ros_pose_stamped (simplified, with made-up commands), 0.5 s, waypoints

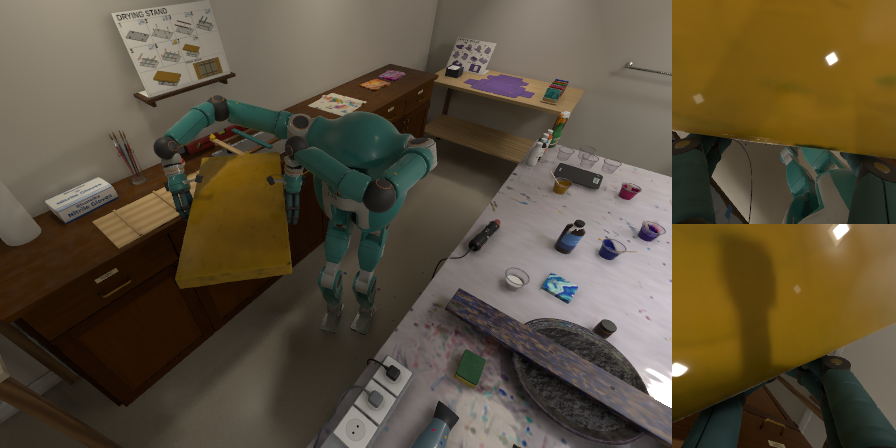R 497 -413 285, 32 42 -85, 78 39 48, 0, tips 0 -5 144, 12 4 147, -12 4 146. L 320 -136 289, 11 -16 -98, -77 -64 1, 112, tips 0 63 146, 12 -65 147, -12 -67 147. Base. Camera 1048 376 1007, -68 -30 -67, -42 91 0
right_pose: {position: {x: 0.4974, y: -0.4132, z: 0.2855}, orientation: {x: 0.482, y: 0.832, z: 0.271, w: 0.034}}
right_gripper: {position: 0.0000}
right_thumb: {thumb_x: 0.0000, thumb_y: -0.0050, thumb_z: 0.1442}
right_index: {index_x: 0.0115, index_y: 0.0040, index_z: 0.1465}
right_middle: {middle_x: -0.0115, middle_y: 0.0035, middle_z: 0.1460}
left_pose: {position: {x: 0.3201, y: -0.1356, z: 0.2888}, orientation: {x: 0.901, y: -0.423, z: 0.086, w: 0.048}}
left_gripper: {position: 0.1120}
left_thumb: {thumb_x: 0.0000, thumb_y: 0.0634, thumb_z: 0.1465}
left_index: {index_x: 0.0115, index_y: -0.0649, index_z: 0.1474}
left_middle: {middle_x: -0.0115, middle_y: -0.0666, middle_z: 0.1465}
base: {forward: 0.0000, left: 0.0000, turn_left: 0.000}

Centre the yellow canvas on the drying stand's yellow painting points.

right_pose: {position: {x: 0.4935, y: -0.4007, z: 0.2867}, orientation: {x: 0.471, y: 0.838, z: 0.273, w: 0.028}}
right_gripper: {position: 0.0002}
right_thumb: {thumb_x: 0.0000, thumb_y: -0.0049, thumb_z: 0.1438}
right_index: {index_x: 0.0115, index_y: 0.0013, index_z: 0.1455}
right_middle: {middle_x: -0.0115, middle_y: 0.0028, middle_z: 0.1457}
left_pose: {position: {x: 0.3252, y: -0.1408, z: 0.2928}, orientation: {x: 0.900, y: -0.422, z: 0.092, w: 0.054}}
left_gripper: {position: 0.1167}
left_thumb: {thumb_x: 0.0000, thumb_y: 0.0672, thumb_z: 0.1455}
left_index: {index_x: 0.0115, index_y: -0.0666, index_z: 0.1465}
left_middle: {middle_x: -0.0115, middle_y: -0.0668, middle_z: 0.1465}
base: {forward: -0.0450, left: -0.0033, turn_left: -0.176}
